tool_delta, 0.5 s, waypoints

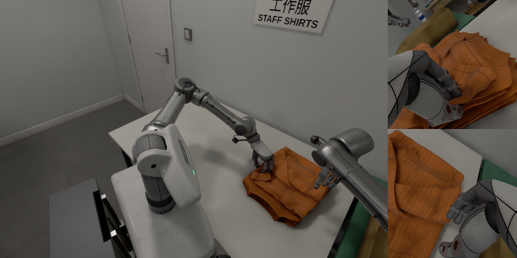R 458 604 418, -28 94 -18, 80 33 49, 40, tips 14 22 134, 25 79 136, 7 79 135, -11 80 131. L 315 739 594, 9 99 -12, -62 15 77, 13, tips 16 -34 135, 25 -62 136, 6 -65 136, -11 -65 131. Base. Camera 792, -1 63 78, 100 2 0

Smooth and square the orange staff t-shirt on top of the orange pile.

R499500500501500500499t500499500i500501500m500501500 L500499501500500500487t501492500i499511499m500511500r500509500 B500500500
